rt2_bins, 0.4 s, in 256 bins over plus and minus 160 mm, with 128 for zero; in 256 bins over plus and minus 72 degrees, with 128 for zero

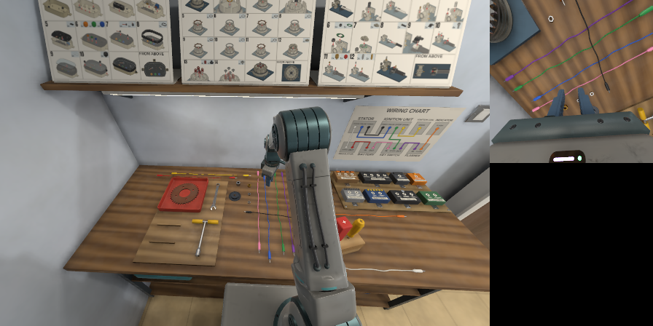R 589 58 136, 0 -1 -100, -90 43 0, 26. Base. Head 2 41. Camera 8 154 761, 75 3 -66, 4 -100 0

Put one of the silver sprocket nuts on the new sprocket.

0 113 181 84 128 128 116 196 128 128 128 128 128
